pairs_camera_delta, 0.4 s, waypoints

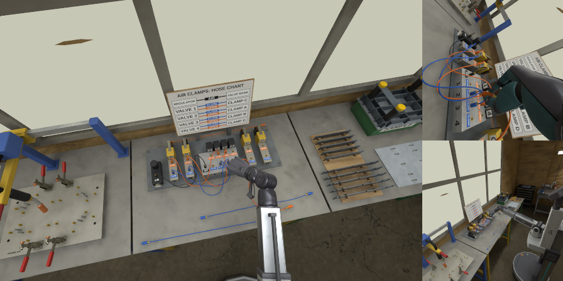R 108 135 1029, -3 5 100, -89 -45 0, 0, tips 19 39 122, 16 62 122, 7 33 70, -8 29 64, -17 31 57. Base. Camera 1165, -2 -47 -88

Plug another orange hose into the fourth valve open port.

position x=+21 y=-110 z=+71 rotation rx=+15.0 ry=+6.3 rz=-17.1 thumb thumb_x=+1 thumb_y=+15 thumb_z=-6 index index_x=+2 index_y=-15 index_z=-4 middle middle_x=+0 middle_y=+0 middle_z=+0 ring ring_x=+0 ring_y=+0 ring_z=-2 little little_x=+1 little_y=+0 little_z=+1 | base forward=+0 left=+0 turn_left=+0.0
